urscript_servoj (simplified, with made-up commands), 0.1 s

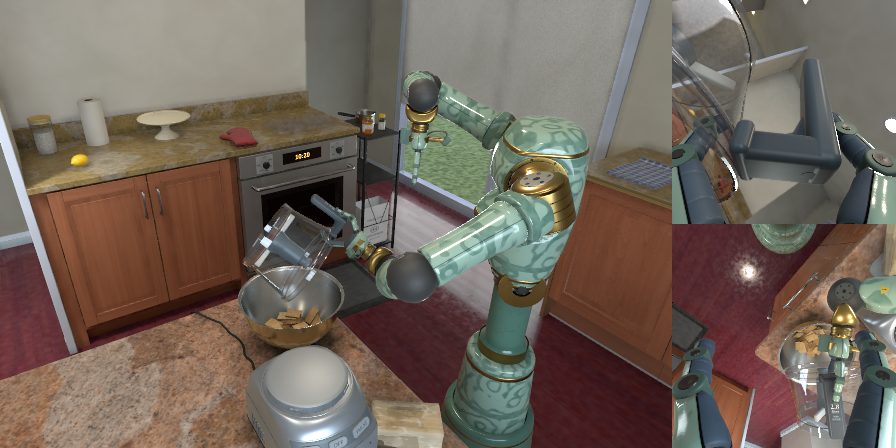R joints 112 26 -80 120 116 -96 7, 259 -14 434, 0 0 -100, 0 100 0, 83, tips 0 -50 96, 0 49 97. L joints 69 36 -114 107 -68 -88 -70, 434 63 331, 84 -20 51, -54 -11 84, 52, tips 0 30 97, 0 -32 94. Torso joints 618. Camera 229 999 832, 18 -87 -47, -98 -21 1
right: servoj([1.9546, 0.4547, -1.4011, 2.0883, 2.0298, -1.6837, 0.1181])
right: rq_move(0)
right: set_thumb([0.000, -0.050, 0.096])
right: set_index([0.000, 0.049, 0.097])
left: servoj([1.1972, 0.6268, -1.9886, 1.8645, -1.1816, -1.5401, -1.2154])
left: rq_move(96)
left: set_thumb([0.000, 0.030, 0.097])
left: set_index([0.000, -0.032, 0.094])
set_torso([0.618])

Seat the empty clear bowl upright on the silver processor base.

right: servoj([1.9546, 0.4550, -1.4011, 2.0892, 2.0298, -1.6834, 0.1186])
left: servoj([1.1993, 0.6222, -1.9879, 1.8518, -1.1944, -1.5420, -1.2134])
left: rq_move(142)
left: set_thumb([0.000, 0.001, 0.088])
left: set_index([0.000, 0.013, 0.073])
